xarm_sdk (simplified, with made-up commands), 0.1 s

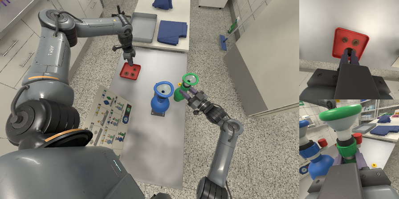R 540 136 963, 5 99 -14, 100 -6 0, 38. L 466 578 855, 0 -1 -100, -78 -63 1, 11. Base. Head 49 67. Camera 198 44 1507, 25 29 -92, 76 -65 0
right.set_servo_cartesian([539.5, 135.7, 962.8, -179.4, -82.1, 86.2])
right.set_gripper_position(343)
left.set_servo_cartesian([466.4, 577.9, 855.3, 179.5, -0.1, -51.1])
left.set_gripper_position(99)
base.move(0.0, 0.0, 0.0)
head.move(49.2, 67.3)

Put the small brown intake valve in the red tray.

right.set_servo_cartesian([539.9, 135.5, 963.5, -179.6, -82.2, 86.5])
right.set_gripper_position(0)
left.set_servo_cartesian([460.5, 618.5, 837.3, 180.0, -0.1, -50.1])
left.set_gripper_position(0)
base.move(0.0, -0.1, 0.0)
head.move(49.1, 67.3)
